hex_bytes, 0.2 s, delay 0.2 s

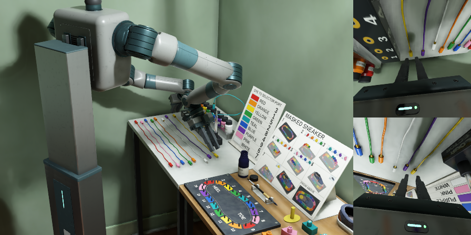R 174 946 1866, 43 77 -47, 74 0 68, 26. L -16 945 2344, -27 75 61, -92 0 -40, 21. Base. Camera 1813, 0 39 92, 100 1 0

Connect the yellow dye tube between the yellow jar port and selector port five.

85082A84E800800800CB084C7EF854800800800D51800800800
